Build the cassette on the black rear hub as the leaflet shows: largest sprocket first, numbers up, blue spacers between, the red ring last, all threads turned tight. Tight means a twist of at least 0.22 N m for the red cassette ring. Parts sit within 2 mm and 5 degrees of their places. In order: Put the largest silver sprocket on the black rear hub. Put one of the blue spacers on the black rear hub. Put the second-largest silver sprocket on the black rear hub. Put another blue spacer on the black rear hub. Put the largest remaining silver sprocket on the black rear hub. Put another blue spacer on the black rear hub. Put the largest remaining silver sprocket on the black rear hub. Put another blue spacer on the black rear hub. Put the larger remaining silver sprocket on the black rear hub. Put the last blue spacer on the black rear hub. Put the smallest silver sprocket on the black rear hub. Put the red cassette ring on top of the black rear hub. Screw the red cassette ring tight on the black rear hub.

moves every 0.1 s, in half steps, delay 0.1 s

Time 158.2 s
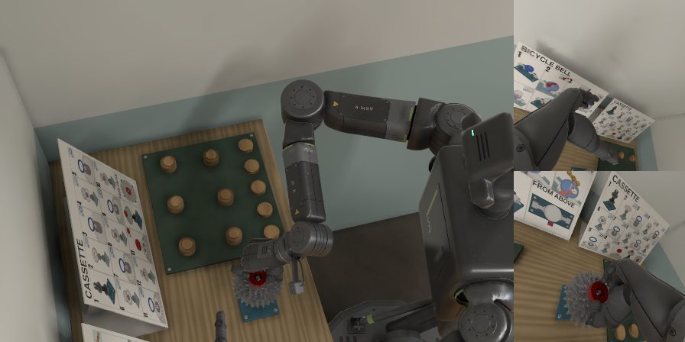C558 R503890421499600499404500526023t516521606i517573608m506545564r490542558l478542552e527828488 L474818362465534588579461547096t515512623i521394624m504394625r487393622l472396602e553860315

R502504498502444498500t501498500i500502500
R502504500502394498500t499497500i500503499e532476622
R502504500502374500500t499497500e542474634
R502500498500376500500t499497500
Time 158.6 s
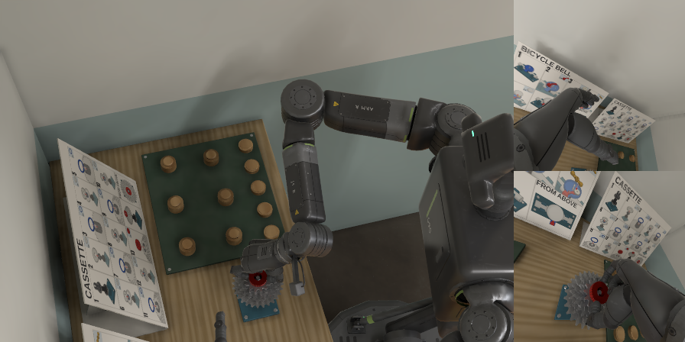C558 R503890421500600500400500490026t516519606i516576607m506544565r490542559l478541553e530825500 L474818362465534588579461547096t515512623i521394624m504394625r487393622l472396602e553860315

R505502495500382500500t500499500m500500504r500500502l501500502e542464597
R503498494500394500500m500500506r500500503l500500503
R501498496498408500500m500500506r499500504l500500503e529456551
R501500496498422500500m500500504r500500502
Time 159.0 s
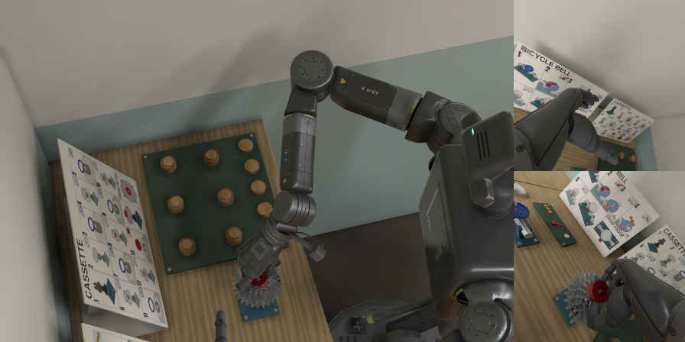C558 R504890421500600501432501426028t516517606i516577607m506543569r490541561l478541555e534818510 L474818362465534587579461547096t515512623i521394624m504394625r487393622l472396602e553860314

R498500498498430500500m500500503r500500502l500500502
R498498498500432500500r500500502
R499500496500428500500m500500502e510564528
R503502494500424500500r500500502l500500501e510600526
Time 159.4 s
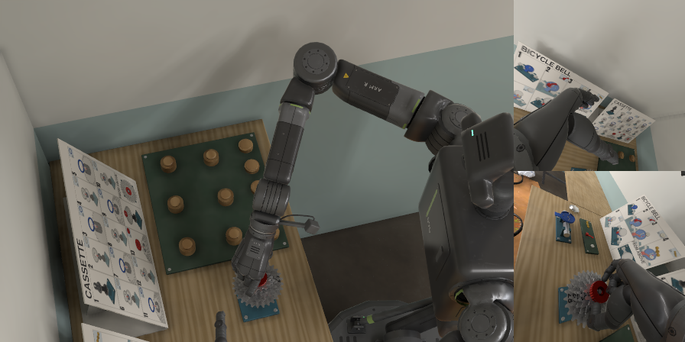C558 R503890421500600501472501404028t516517606i516577607m506543573r490541564l478540558e534819510 L474818362465534587579461547096t515512623i521394624m504394625r487393622l472396602e553860315

R505502497498424500500t501503500i500498500r500499502l501499502e508608513
R504500499498436500500t500502500
R504502499498458500500t501508498i501492498m500500498r500499499l501499499
R503502496500506502500t500503500i500497500m500501500r500499500l500499500e512496526
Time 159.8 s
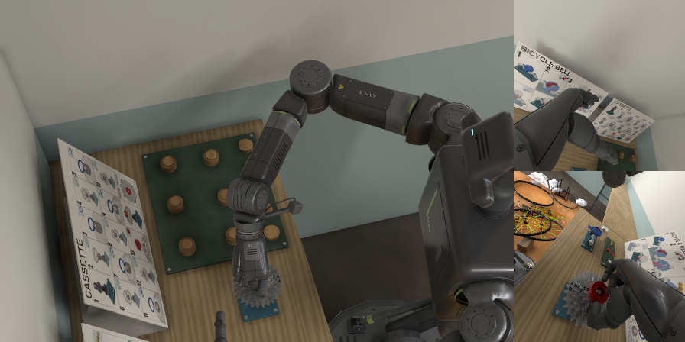C558 R503890421500600500516500401025t516520606i516575607m506543574r490541566l479540559e533833508 L474818362465534587579461547096t515512623i521394624m504394625r487393622l472396602e553860315

R503504496502552502500t501505499i501494498m500500499r500500499l500500499e521468548
R502502498502580500500t501512497i502489496m500500497r500500497l500501498
R502502498500584500500t502515496i503486495l501501497
R502502498500578500500t502514496i502486495m500500497r500500497e517456531
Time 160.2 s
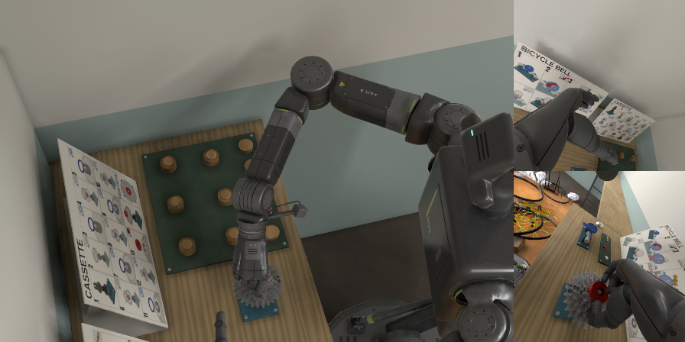C558 R503890421500600500485500401022t516521606i517573607m506544571r490540563l479540557e535825512 L474818362465534587579461547096t515512623i521394624m504394625r487393622l472396602e553860315

R505502497500574500500m500500497r500500497l501501498
R505504497500576500500t502512496i501487496m500500497l500500498
R505504497500582500500t501511497i501489497m500500497r500500497l500500498
R503504496500588500500t501509497i501491497m500500497l500500498
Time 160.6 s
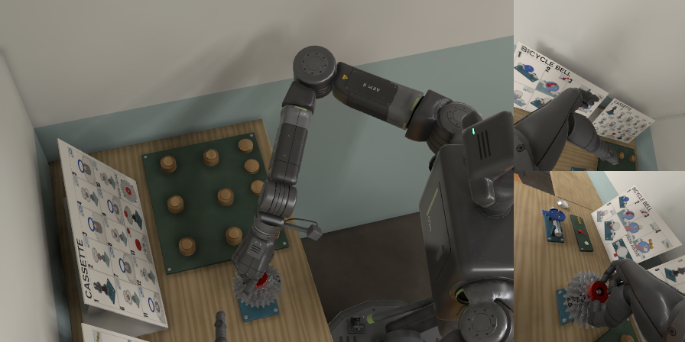C558 R503890421500600500440500420022t516522606i517573607m506544568r490540560l479540554e534822511 L474818362465534588579461547096t515512623i521394624m504394625r487393622l472396602e554860315

R503504496500600500500t501508498i501491498m500500497r500501497l500501498e491528482
R503504496500614500500t501507498i501492498m500500497l500501498
R503504496500624500500m500501498e474520431
R501504496502630500500t501506498i501493498r500501499
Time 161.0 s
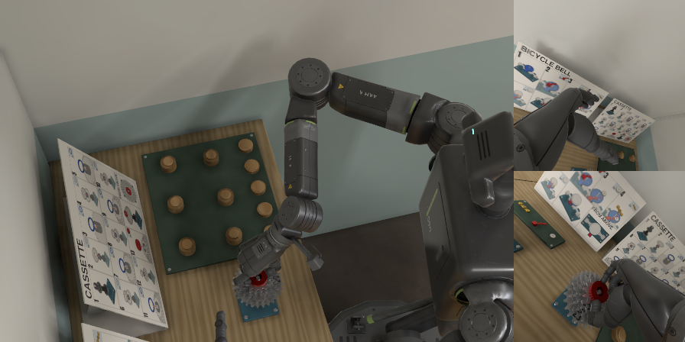C558 R503890421500600499403500474022t516522607i517573607m506544564r490541557l478541552e530827500 L474818362465534587579461547096t515512623i521394624m504394625r487393622l472396602e553860315

R501502496502606500500t500503499i500497499
R503502496502570500500t500501500i500501500m500499501r500500501l500500501
R502502498502502500500t501499500i500502500r500499501
R502504498502436498500t501498500i500502500e519484584
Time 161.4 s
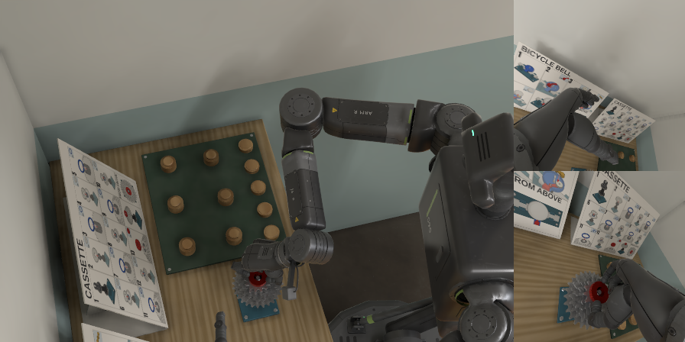C558 R503890421499600499406500533023t516521606i517574607m506544564r491541557l478541552e527830488 L474818362465534588579461547096t515512623i521394624m504394625r487393622l472396602e553860315

R502504500502390498500t500497500i500502500
R502502500500374500500t498498500i500502500e543470630
R502500498500376502500t499498500
R503500496500384500500m500500505r500500503l500500502e541462591
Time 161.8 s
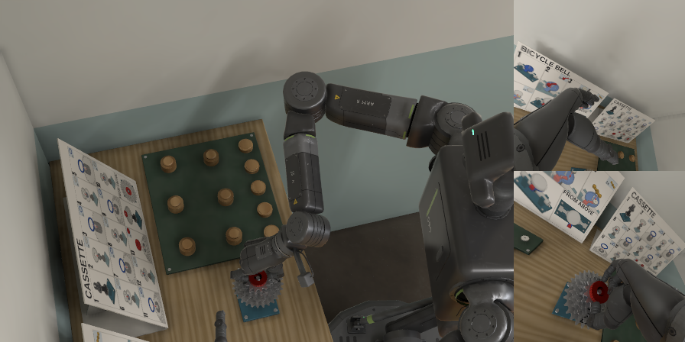C558 R503890421500600500405500468027t515518606i516576607m506543564r491541558l478541552e532825505 L474818363465534587579461547096t515512623i521394624m504394625r487393622l472396602e553860315

R503500494500396500500t501499500m500500506r500500504l501497503
R501498496498412500500m500500506l501498503e525460548 Le486492512
R500500498498424500500m500500504l500499504
R498498498498430502500m500500503r499500502
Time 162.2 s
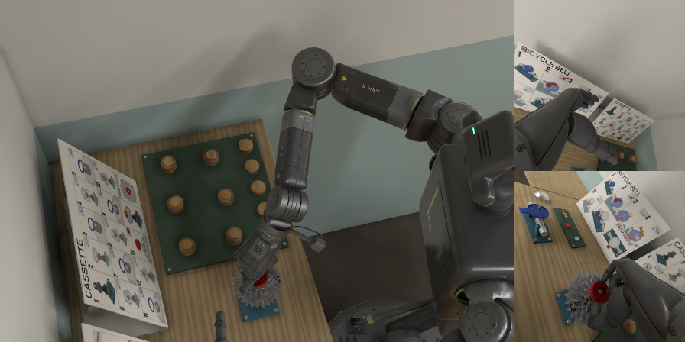C558 R504890421500600501439501421028t516517606i516577607m506543570r491540561l479539555e534820510 L474818362465534587579461547096t515512623i521394624m504394625r487393622l472396602e554860314

R499498496498428502500m500500503l500500503e512530526
R501502496500426500500r500500502e509570522
R503504496500422500500r500500502e508594515
R505502497500426500500t500504500i500496500r500500503e506592503
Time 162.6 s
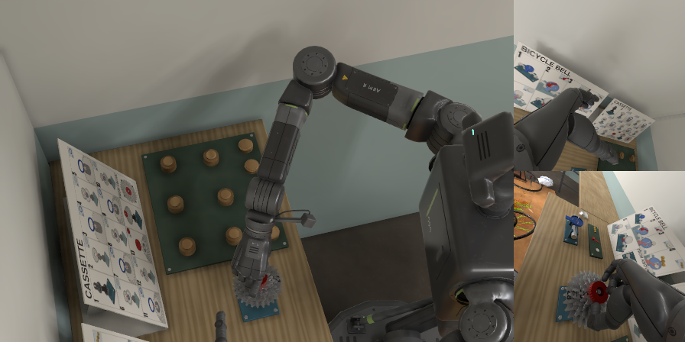C558 R503890421500600500481500402028t516517606i516577607m506543574r490540563l478539559e534822511 L474818362465534587579461547096t515512623i521394624m504394625r487393622l472396602e553860314

R505500497498440500500t500505500i500495500
R505500497500460500500t500501500i500499500r500500501
R502502498500478500500t501505499i501495499m500500498r500500499l501500499
Rt501512497i502488496m500500497r500500497l501500497
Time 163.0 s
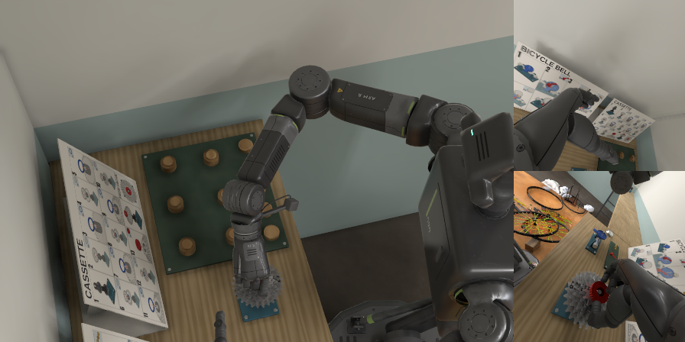C558 R503890421500600500522500402024t516520607i516574607m506543574r490540566l478539559e533835507 L474818362465534587579461547096t515512623i521394624m504394625r487393622l472396602e553860314

Rt501517495i502485494m500500497
Rt501515495m500500497r500500497l501500497
Rm500500497r500500497
Rt501513496i502487496m500500497l500500498
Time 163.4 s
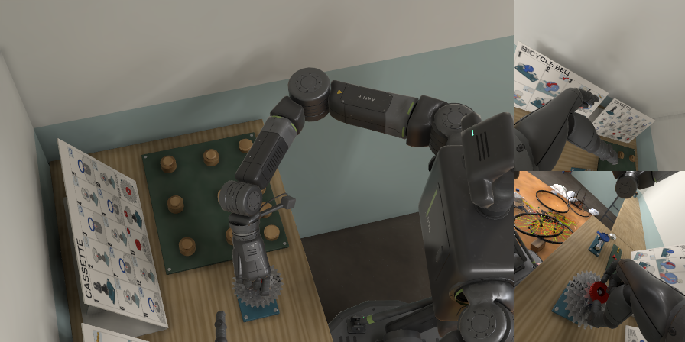C558 R503890421500600499524499403022t517521607i517573607m506543570r490540562l479539556e533835507 L474818362465534587579461547096t515512623i521394624m504394625r487393622l472396602e553860314

Rt501512496i502489496m500500497r500500497l500500498
R500504498t500510497i501490497m500500497l500500498
Rt500509497i501492497m500500497r500501497l500501498
Rt500508498i501492498m500500497l500501498
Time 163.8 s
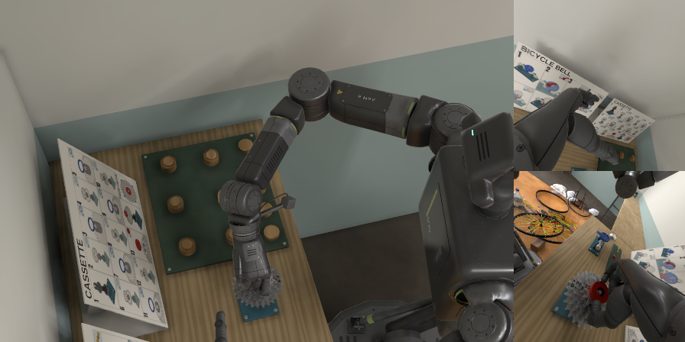C558 R503890421500600499524499403022t517521607i517573607m506543567r490540560l479539554e533835507 L474818362465534587579461547096t515512623i521394624m504394625r487393622l472396602e553860314

Rt500507498i501493498m500501498r500501498
Rm500501498r500501498l500501499
Ri501494498m500501499
R500504498502524500500t500506498m500501499r499501499l500501499e517490537
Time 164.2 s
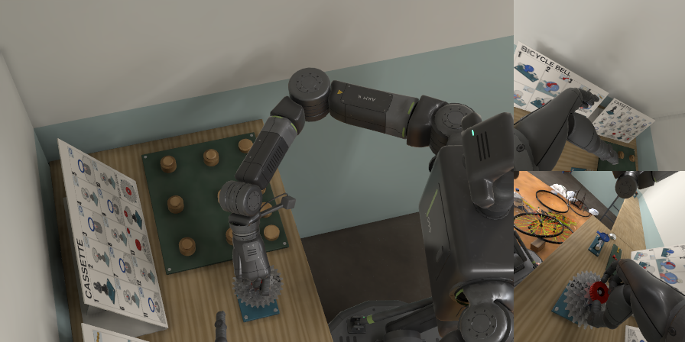C558 R503890421500600499524499403023t517521607i517573607m506544563r490542556l478541551e533835507 L474818362465534587579461547096t515512623i521394624m504394625r487393622l472396602e553860314

R500504498502554500500r499502499e521474548
R500504498502580500500
R500504498500584502500
R502504498500580502500e519456537
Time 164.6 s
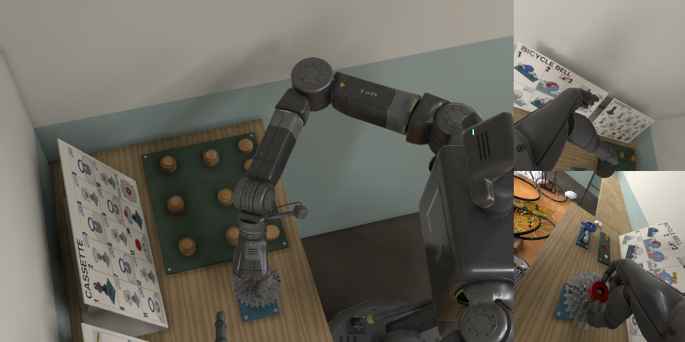C558 R503890421500600501489501401023t517521606i517573607m506545563r490543556l478542551e534830510 L474818362465534588579461547096t515512623i521394624m504394625r487393622l472396602e553860314

R502504498500576500500t500507498
R502504498500578498500i501493498
R502504498500584498500t501508498
R502504498500590500500e501518504
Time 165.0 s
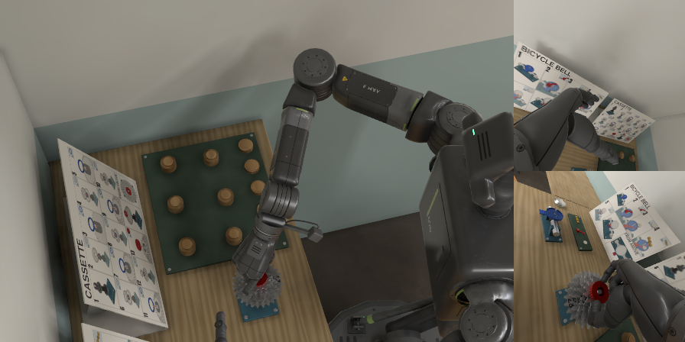C558 R503890421500600500437500422023t516521606i517573607m506545563r490543556l478542551e535825512 L474818362465534588579461547096t515512623i521394624m504394625r487393622l472396602e553860314

R502504498500602500500
R502504498500614500500
R500504498500626500500e475528436
R500504498502630500500
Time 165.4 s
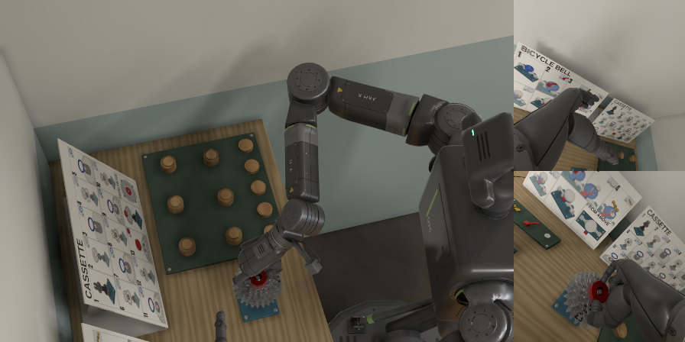C558 R503890421500600499402500481023t517521606i517573607m506545563r490543556l478542551e530829501 L474818362465534587579461547096t515512623i521394624m504394625r487393622l472396602e553860314

R500502498502610500500t500504499i500497499
R502502498502576500500t500501500i500501500
R502504498502510500500t500499500e504498517
R502504500502442500500t500498500i500502500
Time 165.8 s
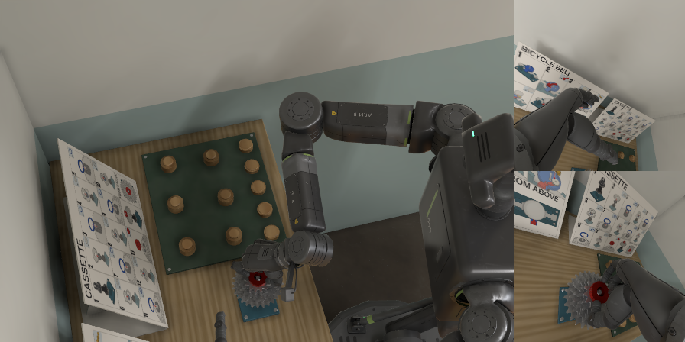C558 R503890421499600499406500533024t516521606i517574607m506545563r490543556l478542551e527833489 L474818362465534588579461547096t515512623i521394624m504394625r487393622l472396602e553860314

R502502500502392500500t499497500i500502500
R502502500500374500500t498498500e542470632
R503500496500374500500t500499500
R505500497500384500500t501499500m500499502r500499501l500499501e542462595
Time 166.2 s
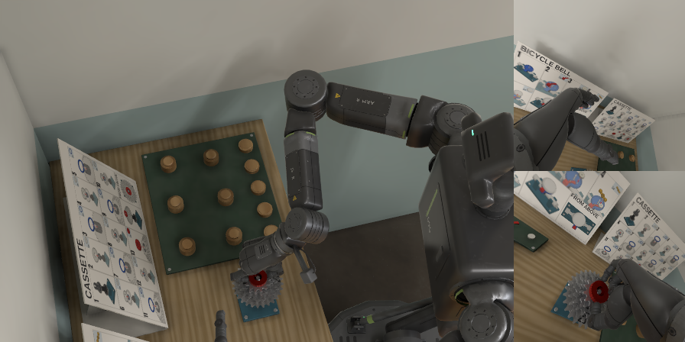C558 R503891422500600500408500461028t515518606i517576607m506545563r490543556l478542551e532827505 L474818363465534587579461547096t515512623i521394624m504394625r487393622l472396602e553860314

R505500495500392500500t501499500i499500501m500499505r500499502
R503498494498406500500i499500501m500499506r500497503l501498503
R501498496498416500500r500498503e519470537
R498498498498426500500l501499502
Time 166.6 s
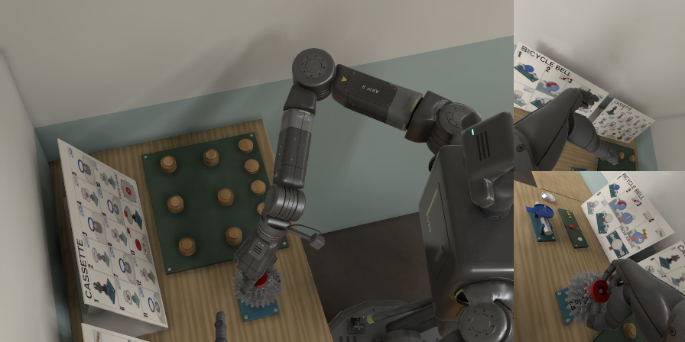C558 R504891421500600501444501417028t517517606i516576608m506544568r490541558l478540553e534822511 L474818362465534587579461547096t515512623i521394624m504394625r487393622l472396602e553860314

R498500498498426502500m500500502r500500502l500500502
R501500496500424500500r500500502e511560522
R503502494500422500500r500500502l501500502e507592509
R505502497498428500500t500505500i500496500m500500504r500500505l501500505e506592501
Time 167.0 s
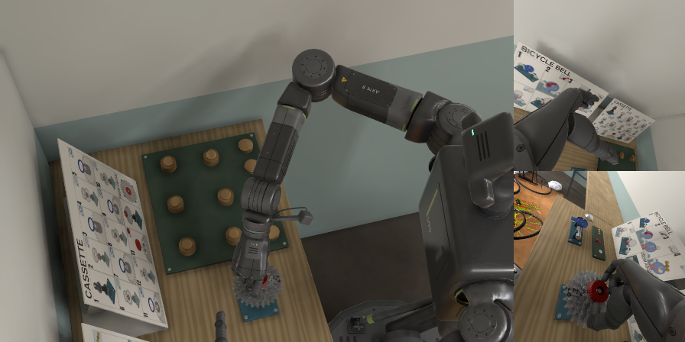C558 R503890421500600501488501401028t516517606i516576608m506544570r490540561l478539555e534823511 L474818362465534587579461547096t515512623i521394624m504394625r487393622l472396602e553860314

R505502497498442500500t500504499i501496499l501500504
R502502498500472500500t500501500i500499500
R503502496502522500500t499500500i501498499e514488530
R502502498502564500500t500508498i501491497m500500498r500500499l500500499
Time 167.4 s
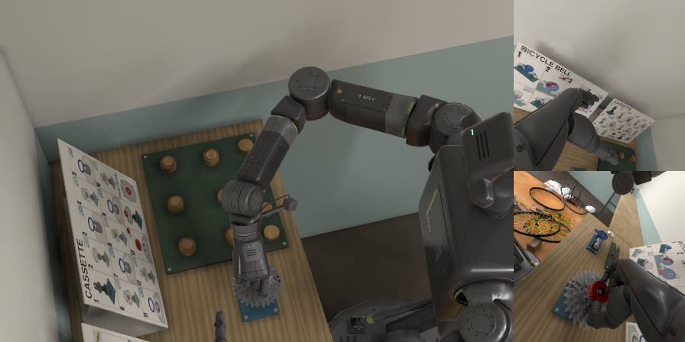C558 R503891421500600500514500401025t516519606i517574607m506544574r490540566l479539559e533834508 L474818362465534588579461547096t515512623i521394624m504394625r487393622l472396602e553860314

R502502500500584502500t501516496i502484494m500500497r500500497l500500497e524454554
R502502498500582502500t502517495i502483494m500500497l501500497
R502502498500578500500t502515496m500500497r500500497e516458531
R502502498500576500500t502513496i502485495m500500497r500500497l501501498
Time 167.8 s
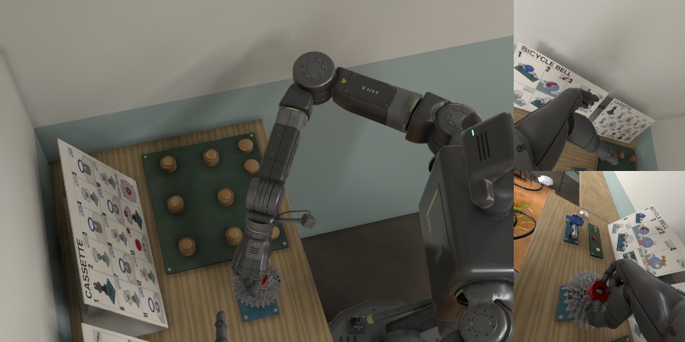C558 R503890421500600501463500407022t516521606i517573607m506544570r490540562l479539556e535825512 L474818362465534587579461547096t515512623i521394624m504394625r487393622l472396602e553860314

R504502499500582500500t502510497i502489496m500500497l500500498
R504502499500588500500m500500497r500500497l500500498
R503502496498596500500t501508498i501491498m500500497l500500498
R503502496498608502500t501507498i501492498m500500497r500501497l500501498e486528470
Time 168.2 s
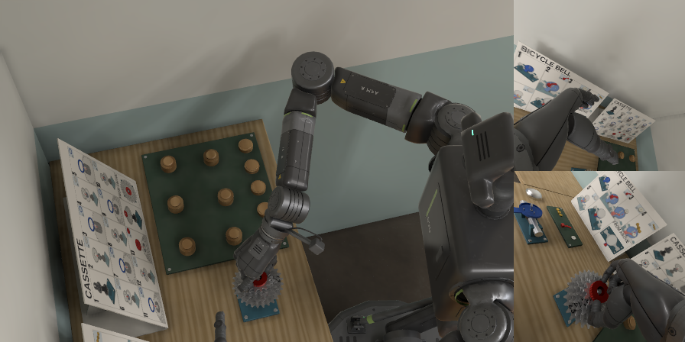C558 R503890421500600500420500440022t517521607i517573607m506544566r490540559l479540554e533827509 L474818362465534587579461547096t515512623i521394624m504394625r487393622l472396602e553860314

R503502496500620502500t501506498m500500497l500501498
R503502496500628500500i501493498m500501498r500501498e473522423
R501502496500620500500t500504499i500495499
R503502496502588500500t500501500i500499500m500500501r500500501l500500501
